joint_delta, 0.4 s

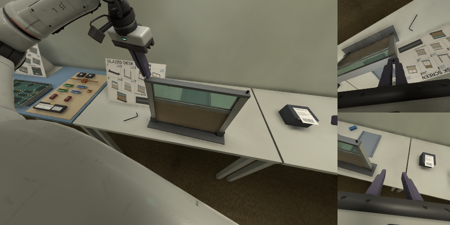R joints -3 123 9 124 -71 37 18, 490 -287 360, 61 25 -75, 38 -93 0, 49. L joints 105 66 -81 111 -86 97 -136, 463 312 335, 27 -2 -96, 3 100 -2, 9. Torso joints 399. Base. Head 28 50. Camera 138 36 584, 57 30 -77, 47 -88 0

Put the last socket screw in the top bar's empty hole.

R499501501499500500500500 L489505496507493489501492 B500500500 E500500
